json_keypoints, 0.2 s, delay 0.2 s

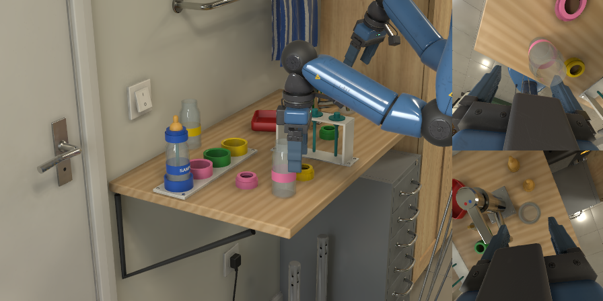R 350 -477 161, 35 -23 -91, -56 -83 -1, 74. L 443 126 102, 0 0 -100, 0 -100 0, 94. Base. Camera 260 1647 731, 20 -91 -37, -98 -21 -2
{"right": {"points": [308.3, -449.4, 269.8, 376.2, -437.6, 160.9, 323.7, -515.5, 160.3]}, "left": {"points": [443.0, 126.4, 221.9, 443.0, 69.3, 101.9, 443.0, 183.3, 101.8]}, "base": [0.0, 0.0, 0.000]}

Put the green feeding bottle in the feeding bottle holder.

{"right": {"points": [308.7, -449.8, 262.7, 377.0, -440.2, 153.8, 323.2, -517.3, 153.9]}, "left": {"points": [443.7, 126.0, 221.5, 443.7, 69.0, 101.5, 443.7, 183.0, 101.5]}}
